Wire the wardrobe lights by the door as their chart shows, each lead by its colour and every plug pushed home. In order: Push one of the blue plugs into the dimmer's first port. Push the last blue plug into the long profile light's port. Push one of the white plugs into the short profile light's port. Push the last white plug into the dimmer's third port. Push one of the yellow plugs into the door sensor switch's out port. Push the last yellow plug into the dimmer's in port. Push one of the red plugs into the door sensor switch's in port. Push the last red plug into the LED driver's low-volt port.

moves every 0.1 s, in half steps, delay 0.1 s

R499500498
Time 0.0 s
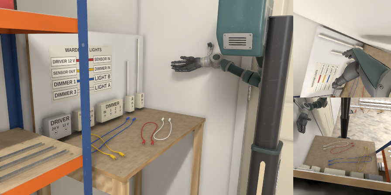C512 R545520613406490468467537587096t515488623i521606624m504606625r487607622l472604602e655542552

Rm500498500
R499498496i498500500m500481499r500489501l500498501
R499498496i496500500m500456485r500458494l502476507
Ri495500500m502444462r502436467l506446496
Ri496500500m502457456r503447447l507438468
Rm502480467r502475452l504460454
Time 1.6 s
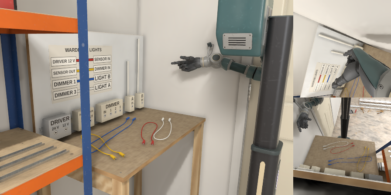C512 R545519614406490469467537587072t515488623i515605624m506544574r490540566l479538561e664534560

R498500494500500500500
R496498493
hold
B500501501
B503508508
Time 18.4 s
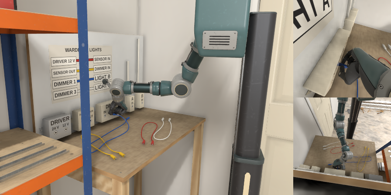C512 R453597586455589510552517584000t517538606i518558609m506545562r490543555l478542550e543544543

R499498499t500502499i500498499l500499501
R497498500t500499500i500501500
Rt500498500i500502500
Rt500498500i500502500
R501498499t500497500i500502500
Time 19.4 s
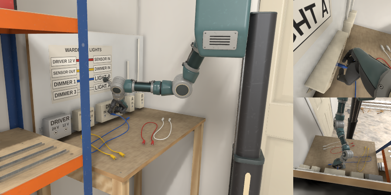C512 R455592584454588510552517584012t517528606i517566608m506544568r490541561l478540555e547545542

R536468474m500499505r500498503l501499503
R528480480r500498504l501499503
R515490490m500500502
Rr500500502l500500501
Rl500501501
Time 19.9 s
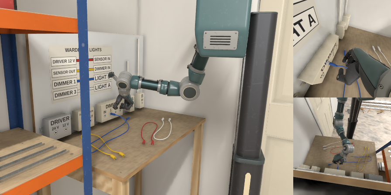C512 R462587580454588510552517584012t517528606i517566608m506543574r490540565l479538559e553547541

hold
R506498500501506499500t500498500i500502499
R514500505501518499500
R524502515501532499500i500502500e484498496
R531504522500544497500
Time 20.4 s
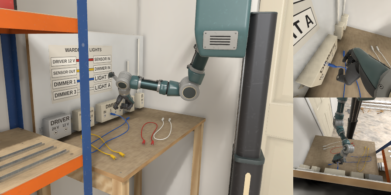C512 R464587582457589516562516577014t517526606i517568607m506544574r490540566l479539559e551547541

R536506529501552496500
R539510532500558494500
R537512531500556494500
R534514528499550496500
R527520521500540497500
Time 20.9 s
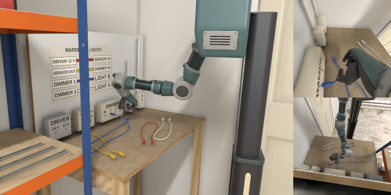C512 R474590591472590533591513540015t517526606i517568608m506544574r490540566l479539559e542545538

R519528512500526497500
R511528505500514497500
R506516500500506500500
R501502499
hold
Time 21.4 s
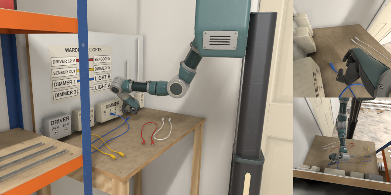C512 R477595594478591536595512527015t517526606i517568608m506544574r490540566l479539559e539544537

hold
R497506509501500499500
R493514518503500497500
R488522527504502496500
R486528528507502496500
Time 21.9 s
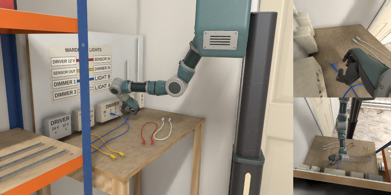C512 R475599598480590538596509527015t517526606i517568608m506544574r490540566l479539559e535542539

R489530526
R492532520503500497500
R496530513
R499526504501500499500
R501520499
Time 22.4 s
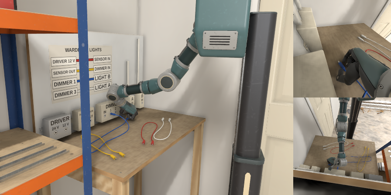C512 R473607603483590540596507527015t517526606i517568608m506544574r490540566l479539559e527537542

R500512497
R503506497
hold
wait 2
Rt500505500i500496501
hold
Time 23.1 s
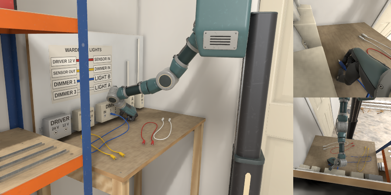C512 R473608603483590541596506527014t517527606i518567607m506544574r490540566l479539559e526536542

hold
Ri500496501
Rt500501500i500496501
Rt500501500
Rt500502500i500496501
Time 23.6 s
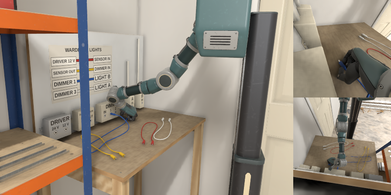C512 R474608603483590541596506527006t517531606i518562607m506544574r490540566l479539559e526536542

Rt500503500i500496501
Ri500496501
Rt501500499i500501500
Rt501502498i500499499m500500497r500501498l500500498
Rr500500497
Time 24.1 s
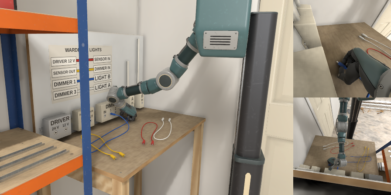C512 R473608603483590541596506527003t518533606i519559607m506544574r490540566l479539559e526536542

Rt500503499i500498500m500500497l501500497
Rm500500497r500500497
Ri500497500m500500497r500500497l501501498
Rt500502500m500500497l500500498
Rm500500497r500500497l500500498
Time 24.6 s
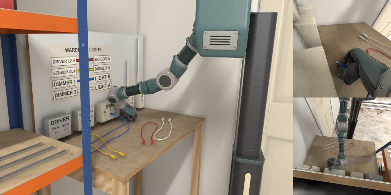C512 R473608603483590540596506527002t518534605i519558606m506544569r490540561l479540556e526536542

Rt500503499m500500497l500500498
R506496494t501505498i501496499m500500497r500501498l500501498
R513488490t501507497i501494498m500500497r500501498
R515476490t501505498i501495498m500501498l500501498
R511466494t500503500i500496499m500501498r500501498
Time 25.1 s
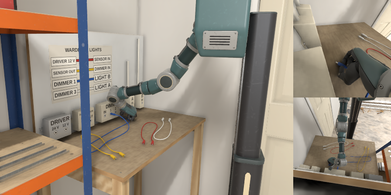C512 R474607602483590540596507527000t518536605i519558607m506544564r490541558l479541553e530538541

R509456503501498499500t500502500i500497499l500501499e523506511
R511442511500494500500m500500501r499502500e533508518
R530440532499482501500l500500501
R555450559499470504500
R573464582497458506500i501496498
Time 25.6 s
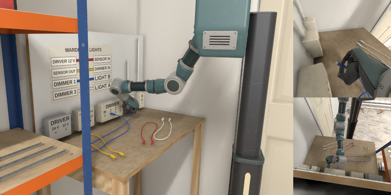C512 R481594608477590537592508538001t517535606i518558608m506545564r490543558l478541552e544543546

R579478594496452504500i501497498
R581490595496452504500e617488560
R578500592496452504500l501500500e611476560
R571502591496454504500e597468555
R564504584496458504500t500503499i500496498e577464550
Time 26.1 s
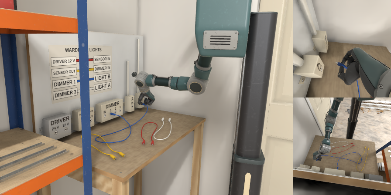C512 R499591630462590521571513570001t517535606i519557607m506545565r490543558l478541553e573539561

R552506576497464503500t501504498i501495497m500500499r500500499l500500499e554464544
R539512566496468501500t501505498
R521518551497478500500t501506497i501494496m500500498r500500498
R502522533499488501500t501507497
R490518516
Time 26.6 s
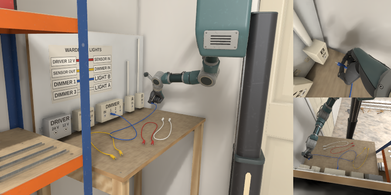C512 R508595648457590507549517586000t517535606i519557607m506545563r490543557l478541552e579533569

Rt501504499i501495498r500501499l500501499
Rt500502500i500497499
Rm500500501r500500501l501500501
Ri501497498m500500502
hold
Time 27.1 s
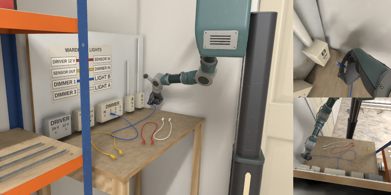C512 R507597649456590506548518586001t517535607i518557608m506545563r490543556l478542551e578533569

hold
hold
R487500507498492493500
R476500516494484489500
R472498520496488490500i500496498r500500501
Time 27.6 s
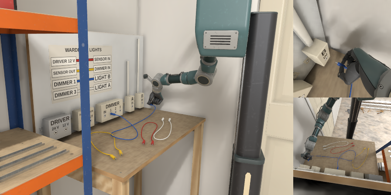C512 R504597651459591502544517588001t517535607i519557607m506545565r490543557l479542552e573531572

R478498514i500497498
R483498509
R487496504
R490496504
R490498504
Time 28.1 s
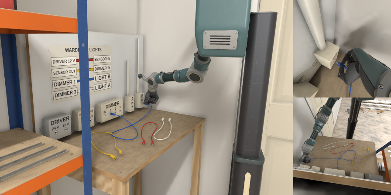C512 R500597654461592501543517589001t517535607i519557607m506545565r490543558l479541552e566529573

R492498503
R492496500501502501500
Rt501504498
Ri501496498r500500499
Rt502506497i501495498m500500499l500500499
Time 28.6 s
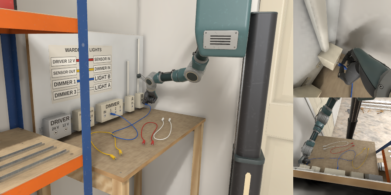C512 R498597655461592502543517589001t517535607i519557607m506545565r490543558l479541552e564529573

Ri501494497r500500498
Rt502510495i502491496r500500499
Rt503519489i503484490m500500501r500500501l500500501
R497498497500502500500t504527480i505477482m500500501r500500501
Rt505528479i505476480m500500499r500501500l501500500
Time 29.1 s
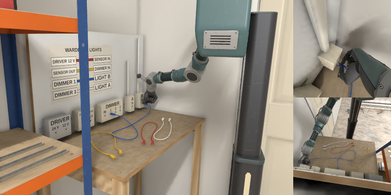C512 R498597655461592502544517588000t517535607i519557607m506545564r490542558l478541552e564529573

R494496497500502500500i505475480m500500499l500500499
R493496499500502500500t505529478r500500498
R492496500500504500500
Rm500500499
hold
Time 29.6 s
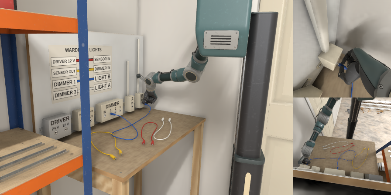C512 R498597655461592502546517587000t517536608i519557608m506545563r490543556l478541551e562529573

hold
R501496496501494501500t505525480i505477483r500501500
R510496493501490501500t504521485i504481487r500501499l500501499
R514498491t503517488i503484490
R517498488t503514491i503488493
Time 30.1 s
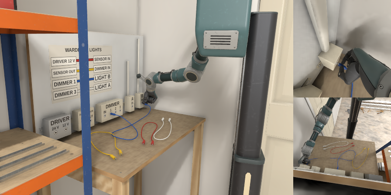C512 R498597655461592501542517589000t517536608i519557608m506545562r490543556l478542551e565529573

R520496486t502509494i501492496m500501499
R524496484t501506496i501495497
R527498484t500505497i501495498
R528500483m500500501l501500501
R525498483r500500501l501499501
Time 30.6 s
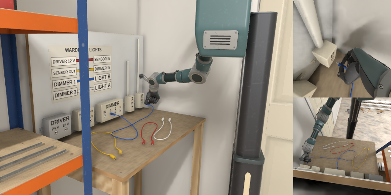C512 R504597651461592501543517589001t518535607i518557608m506546562r490544555l478542550e573531572

R520498486t500504497i501496497m500499502r500499501
R511498491r500499501l501499501
R506498494t500504498r500499501
hold
Rm500500501l500500501
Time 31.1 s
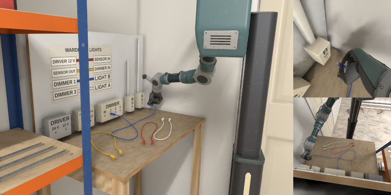C512 R507597649461592501543517589001t518535607i519557608m506545564r490542557l479541551e576531571

hold
Rr499500501
hold
hold
hold
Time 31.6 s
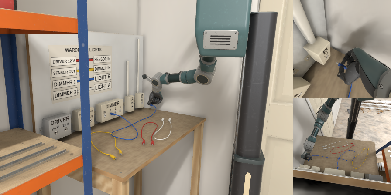C512 R507597649461592501543517589001t518535607i519557607m506545564r490542558l478541552e576531571

R513490490e517494505
R522484480500502497500
R528486468503508489500
R523496461508516480500
R512516462508520474500t500505498
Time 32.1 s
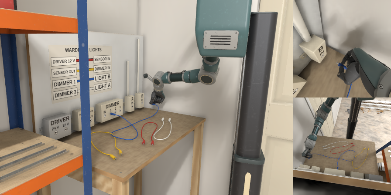C512 R512595644468595506549511587001t518535607i519557607m506545564r489542558l478541552e581532570

R504534467507522473500t500506497i501495498r500500499
R498546479505516480500t500505498i500496498m500500499l500500499
R498548487503508489500t500504498m500499500l501500500
R503538494
R504526496i501496498m500500501r500500501
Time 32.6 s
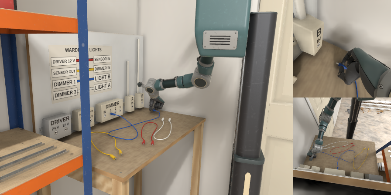C512 R512607640483598512559500581000t518535607i518557608m506544564r490542557l479541552e571536566

R503512497
hold
Rt501505498i501495498
Rt500504498i500496498
Rt500505498i500495498r500500499
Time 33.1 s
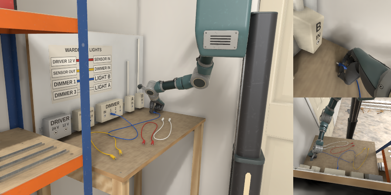C512 R513608640483598512559500581001t518535607i518557608m506544565r490542558l479541552e570536566

Rt500504498i500496498
Rt500501500i500499500r500500499
Rt500499500i500501500r500500501
Rt500498500i500502500
Rt500497500i500502500
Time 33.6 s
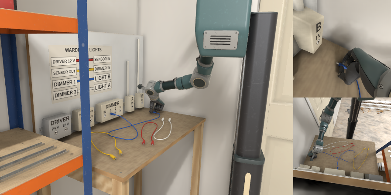C512 R513608640483598512559501581002t518534606i518558608m506544565r490542558l479541552e570536566

Rt500497500i500503500
Rt500494500i499507500m500500502r500499501l500499501
Rt500492501i499509500m500499505r500500503l500498503
Rm500499507r500501504l501497503
Rt499497500r500500504l500499505
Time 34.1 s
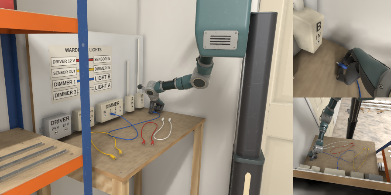C512 R513608640483598512559501581014t517526607i517567608m506543569r490542561l479539555e570536566

Rm500500504
Rt500500499m500500503r500500502
Rr500500502l501500502
hold
Rr500499501
Rr500499501
hold
R501496496t500503500i500497500r500499501
R501488496t500502500i500498499r500499500
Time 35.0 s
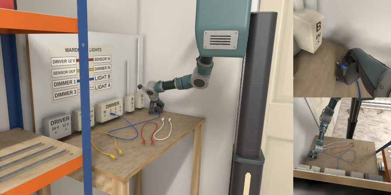C512 R513608640483598512559501581015t517526606i517568608m506543574r490541566l479539560e571536566

R503476497t500505499i500495498m500500497r500500498l500501498
R506464494t500499500i500499500m499500500r500499500l500501500
R510460490t500502499i500497499m500500499r500500499l500500499
R515458487t500500501i500501501m500500502r500500501l500500501
R520462486t500501500i500498500m500500501e533492509
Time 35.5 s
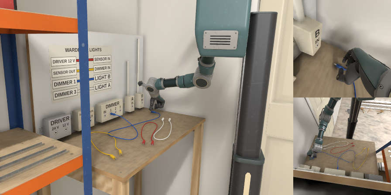C512 R514601639483598512559500581010t517528606i518564607m506543573r490540565l479539559e576535566

R518466484t500499501i500501501r500500501
R515474487
R510486490
hold
R500498497
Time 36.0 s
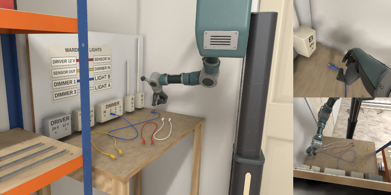C512 R517594636483598512559500581011t517528607i518565608m506543574r490540566l479539559e582534567

hold
hold
R501500499503502500500
R499506499506502506500
R494514500510504513500
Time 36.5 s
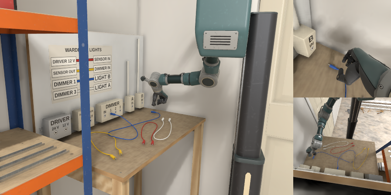C512 R517595637483598513560500580011t517528607i518565608m506543574r490540566l479539559e581535566

R493522504513506518500
R492530506516506521500
R492536506517506522500
R493540504516506518500
R496536501512504514500
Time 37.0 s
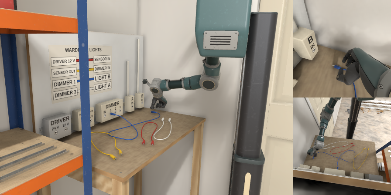C512 R514603639467590527564500577011t517528607i518565608m506543574r490540566l479539559e581539561

R497532500507502507500
R499524499
R500516497
R501508499
R503506497
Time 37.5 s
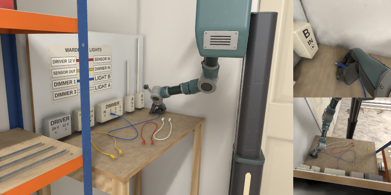C512 R513608640464588530564500577011t518528606i518565608m506543574r490540566l479539559e578540559

hold
hold
Rt499501501
Rt500505501i500496501
hold
Ri500495500
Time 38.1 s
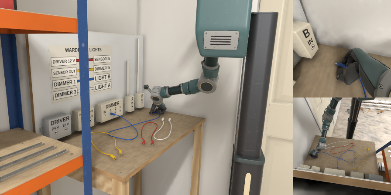C512 R513608640464588531564500577007t518531606i518563608m506543574r490540566l479539559e578540559

Ri500495500
Ri500495500
Rt499502500i501495500
Rt499503500i501495500
Rt499499500i500499500
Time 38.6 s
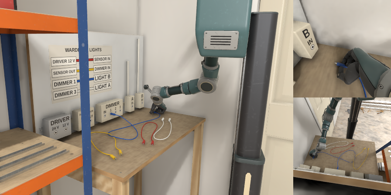C512 R513608640464588531564500576001t519534607i519557608m506543574r490540566l479539559e578540559

Rt499501499i500498499m500500499r500500499l500500499
Rt499502498i500498498m500500497r500500497l500500497
Rt499504499i500497499l501500497
R503504494500500500500t500503499m500500497r500500497
Rm500500497r500500497l501501498
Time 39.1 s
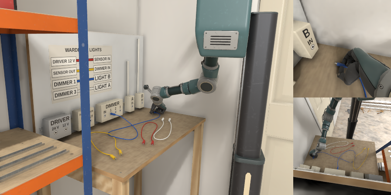C512 R513608640464588531564500576001t518534606i519557607m506543570r490540562l479540556e578540559

hold
Rt500504499i501496499m500500497r500500497l500500498
R501494496t500506498i501494498m500500497l500500498
R501478496t500507497i501493497m500500497r500501497l500500498e510492510
R500456500m500500497l500501498e519488515
R503440503499498501500t501505498i501495498m500500497r500501498l500501498e523484517
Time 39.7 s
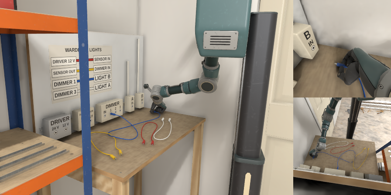C512 R513603640464588530564500577000t518535606i519556608m506543565r490541558l479541553e580539560

R502438513490496504500t500503499i500497499m500501498r499501499e522480524
R498444525482492507500r499502499e513472535
R488466536478490509500m500501501
R479492539480490509500i501496498r500501500l500500501
R476510530486494506500r500500501
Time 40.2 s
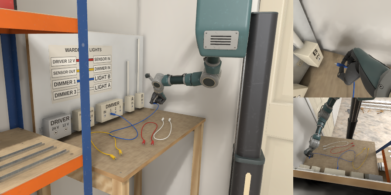C512 R510595647457589514559516579001t518534606i519556608m506544565r490542557l478541552e581534568

R478516517t501504498
R486512506
R496506499
hold
hold
